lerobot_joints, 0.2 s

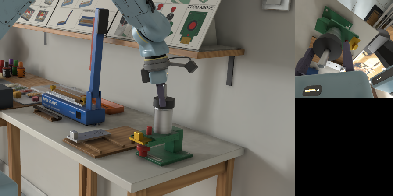R joints 8 36 7 98 -34 48 -131, 610 -59 169, 12 -17 -98, -74 -67 3, 72. Torso joints 514. Base. Camera -140 -811 425, 66 72 -23, 74 -67 5
{"j1.pos": 7.9, "j2.pos": 35.9, "j3.pos": 7.4, "j4.pos": 98.1, "j5.pos": -34.1, "j6.pos": 47.8, "j7.pos": -131.5, "grip.pos": 99, "t1.pos": 514.4, "forward.pos": 0.0, "left.pos": 0.0, "turn_left.pos": 0.0}

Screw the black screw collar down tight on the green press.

{"j1.pos": 16.5, "j2.pos": 39.1, "j3.pos": 16.1, "j4.pos": 91.9, "j5.pos": -31.7, "j6.pos": 57.1, "j7.pos": -153.1, "grip.pos": 99, "t1.pos": 514.4, "forward.pos": 0.0, "left.pos": 0.1, "turn_left.pos": 0.0}
